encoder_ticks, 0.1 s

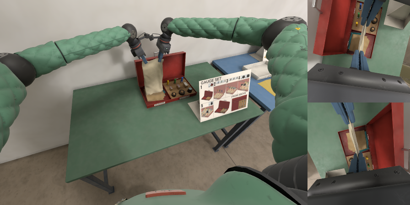R joints 94 44 -101 85 101 -72 -56, 903 -256 321, 2 21 -98, 100 8 4, 3. L joints 85 16 -88 78 92 -66 -25, 894 -157 328, 7 -40 -91, -100 -9 -4, 3. Torso joints 889. Base. Head -14 49. Camera 145 -23 794, 63 -16 -76, -25 -97 0
3113,2549,897,3020,3202,1226,1409,3,3011,2229,1043,2938,3096,1299,1764,3,889,0,0,2048,1886,2602

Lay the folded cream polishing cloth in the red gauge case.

3111,2533,905,2988,3200,1222,1395,0,3013,2218,1049,2903,3098,1291,1738,1,889,0,0,2048,1886,2601
